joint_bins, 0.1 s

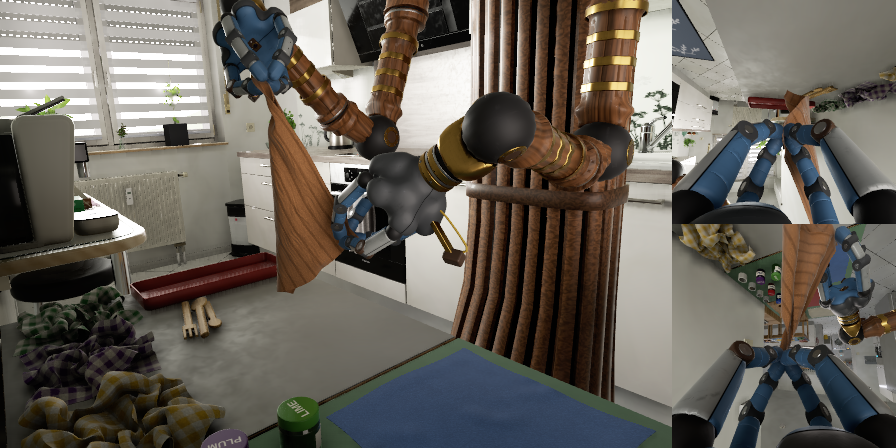R joints -13 18 12 119 49 -101 -87, 666 12 1167, 30 78 -55, -52 61 59, 7, tips 0 -14 177, 6 -2 174, 1 13 175, -10 1 175. L joints 45 -2 -37 107 55 -95 -121, 578 77 926, 18 -81 -55, 60 54 -59, 4, tips 0 12 177, 12 -1 177, 2 -12 178, -11 2 177. Torso joints 493. Base. Camera 1007 630 1100, -58 -79 -22, -80 60 -5

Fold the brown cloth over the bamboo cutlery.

126 128 126 128 121 131 133 0 128 128 128 128 128 128 128 128 128 128 128 128 129 123 130 135 122 125 131 0 128 128 128 128 128 128 128 128 128 128 128 128 128 128 128 128
